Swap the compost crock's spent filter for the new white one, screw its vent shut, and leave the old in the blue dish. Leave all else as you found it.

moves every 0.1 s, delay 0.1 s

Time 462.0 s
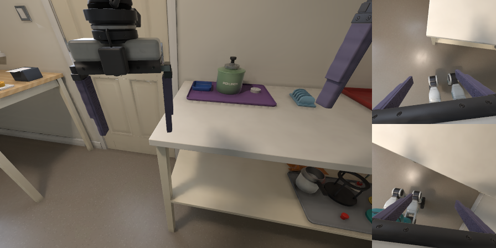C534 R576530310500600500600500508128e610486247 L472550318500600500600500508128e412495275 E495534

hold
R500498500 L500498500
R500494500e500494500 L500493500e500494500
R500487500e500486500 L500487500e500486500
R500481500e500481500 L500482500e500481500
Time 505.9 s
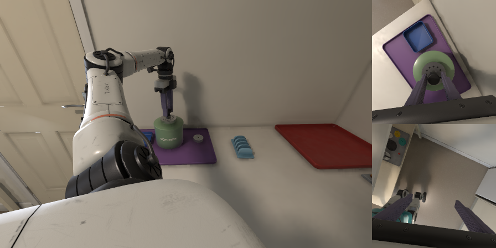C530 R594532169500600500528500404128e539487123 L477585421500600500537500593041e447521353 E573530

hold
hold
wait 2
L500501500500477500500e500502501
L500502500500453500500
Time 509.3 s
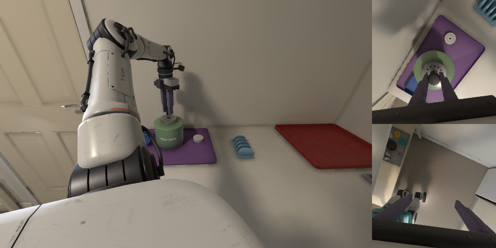C530 R594531169500600500528500404128e539487123 L477583421500600500570500428032e457505350 E573530

hold
hold
L500494500
L502489498500501500500
L511488489500505500500
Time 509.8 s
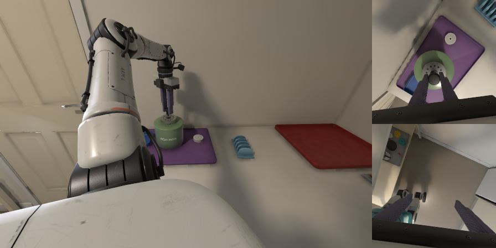C530 R594531169500600500528500404128e539487123 L477582421500600500570500429032e457505349 E573530

L522490479500510500500e495485489
L530494471500512500500
L535500465499513500500
L537507464499514499500
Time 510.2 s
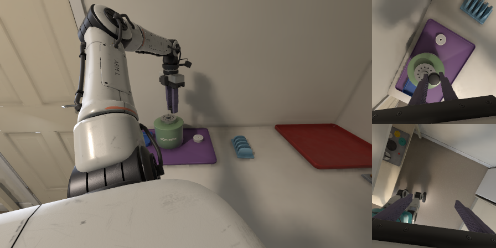C530 R594532169500600500528500404128e539487123 L485578413499600501561501421032e456499345 E573530

L535513465499515499500
L530523471499516499500
L523534477499517499500
L516544485499517499500
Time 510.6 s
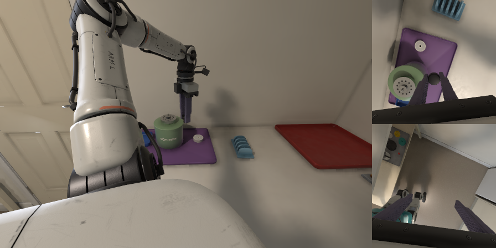C530 R594532169500600500528500404128e539487123 L500584399500600500541501409032e456494342 E573530

L510549491500516500500e500520515
L504552495500515500500
L502552498500514499500
L500549500501513499500
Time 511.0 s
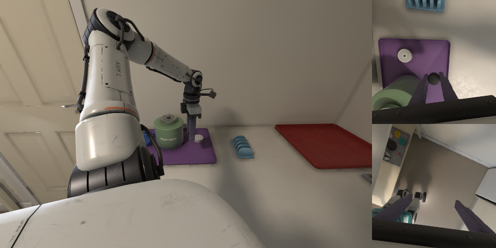C530 R594532169500600500528500404128e539487123 L505605394500600499518499402032e457503348 E573530

L500544500501511500500
L500532500500507500500
L500520501500504500512
L500509501
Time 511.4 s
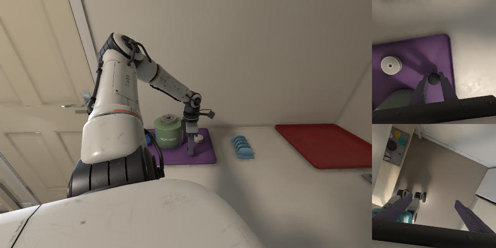C530 R594532169500600500528500404128e539487123 L505624393500600499502499400032e459513354 E573530

L499502500501500500500
hold
hold
hold
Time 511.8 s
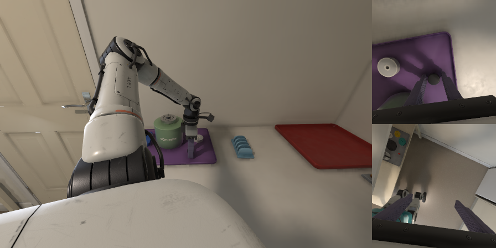C530 R594532169500600500528500404128e539487123 L505626394500600500500500400044e459514354 E573530

L500487500
L500473500
L500461500
L500455499
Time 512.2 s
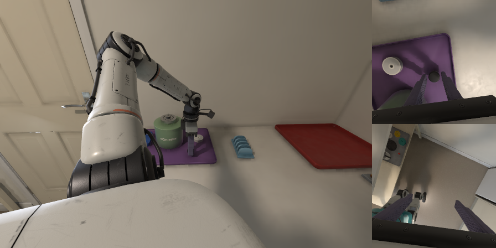C530 R594532169500600500528500404128e539487123 L505620394500600500501500400044e458510352 E573530

L500451501
L498451502e492484487
L494452506e491488489
L488455511
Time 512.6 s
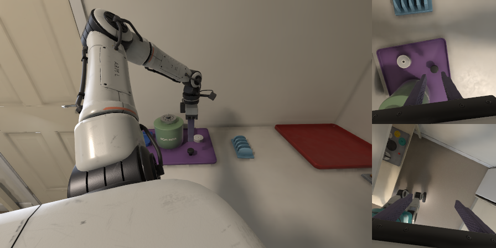C530 R594532169500600500528500404128e539487123 L504597394500600500501500400044e454500345 E573530

L480463520
L474472526
L469485531
L466495534
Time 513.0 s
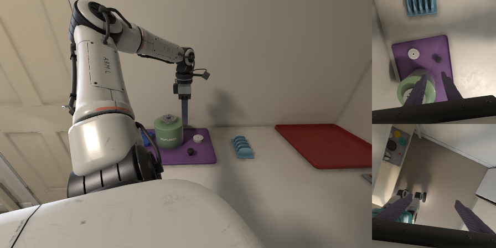C530 R594532169500600500528500404128e539487123 L497583402500600500500500400044e452499344 E573530

L465500535
L467502533
L474504525
L482505517
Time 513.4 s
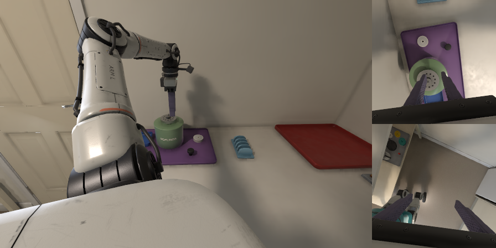C530 R594532169500600500528500404128e539487123 L482582417501600500500500400044e452506348 E573530

L491503509
L497501503
hold
hold
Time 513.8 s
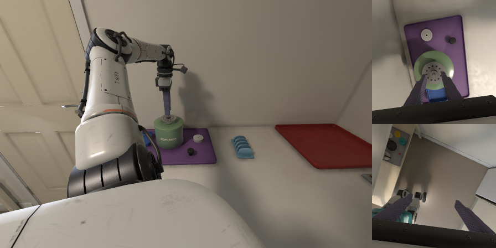C530 R594532169500600500528500404128e539487123 L477583421500600500500500400044e453509350 E573530

L500508500
L501515500
L501517500
L500514501
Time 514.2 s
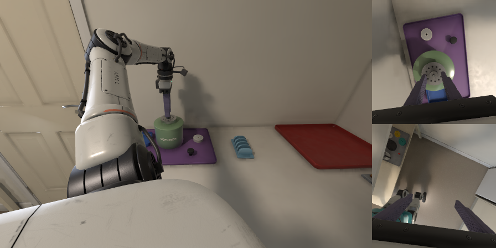C530 R594532169500600500528500404128e539487123 L477587421500600500500500400044e453511351 E573530

L500508501
L500503500
hold
L500500500500500500472
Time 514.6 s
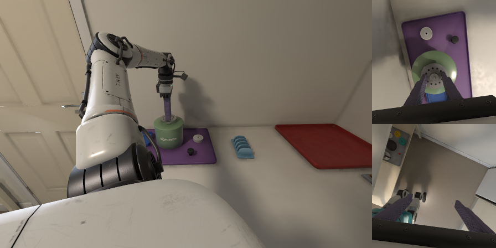C530 R594532169500600500528500404128e539487123 L477590421500600500501500400044e453511351 E573530

hold
hold
hold
hold
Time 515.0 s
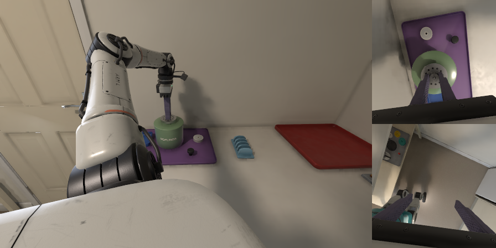C530 R594532169500600500528500404128e539487123 L477590422500600500501500400025e453511351 E573530

hold
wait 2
L500488500
L500476500
L500471499
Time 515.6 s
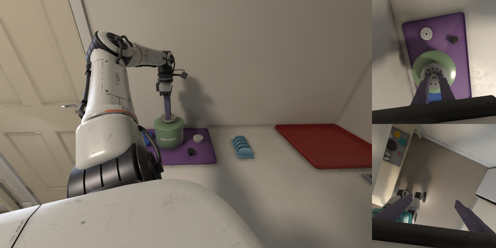C530 R594532169500600500528500404128e539487123 L477587421500600500501500400025e453511351 E573530

L500475499
L500485500
hold
hold
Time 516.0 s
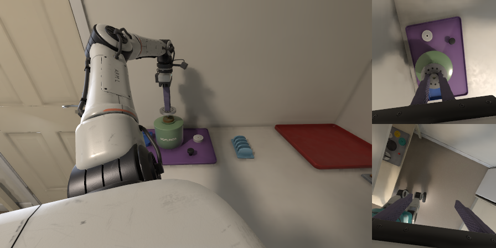C530 R594532169500600500528500404128e539487123 L477578421500600500500500400025e454508350 E573530

hold
L492500490
L482499478
L473498468
L468499462e465482467
